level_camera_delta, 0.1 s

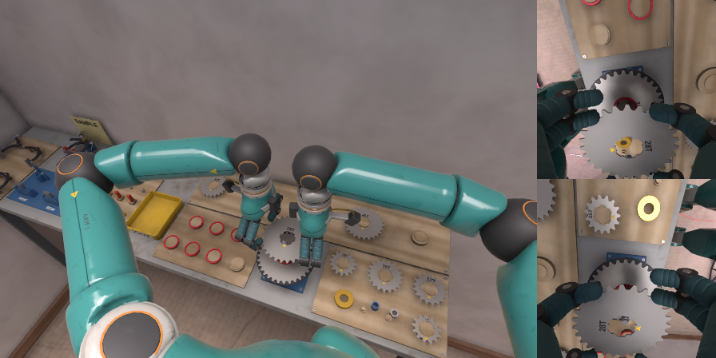R 35 603 341, 0 100 -2, -20 -2 -98, 45, tips 0 -32 129, 12 30 130, -12 32 131. L -72 604 388, -1 100 -1, 55 1 84, 45, tips 0 30 129, 12 -30 131, -12 -34 131. Base. Camera 749, -8 74 66, 99 10 0

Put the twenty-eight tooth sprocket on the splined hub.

R487509499500499501499t500500500i500500500m500498499 L497509497500500499499t500501500i500500500m500505499 B500500500
